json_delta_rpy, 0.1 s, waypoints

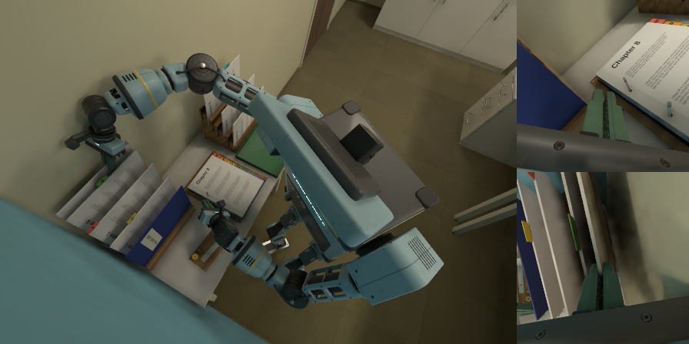R 618 -405 376, 31 17 -94, 57 -82 4, 4. L 372 -260 119, 11 -89 -44, -79 19 -58, 4. Base. Camera 402 170 1126, -26 -41 -87, -90 44 6

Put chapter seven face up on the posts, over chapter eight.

{"right": {"position": {"x": 0.0, "y": 0.1, "z": 8.0}, "rotation": {"roll": -0.3, "pitch": 0.0, "yaw": -0.2}, "grip": 0.00}, "left": {"position": {"x": -0.1, "y": 0.0, "z": 0.1}, "rotation": {"roll": -0.1, "pitch": 0.0, "yaw": 0.2}, "grip": 0.06}, "base": {"forward": 0.5, "left": 0.3, "turn_left": -0.1}}
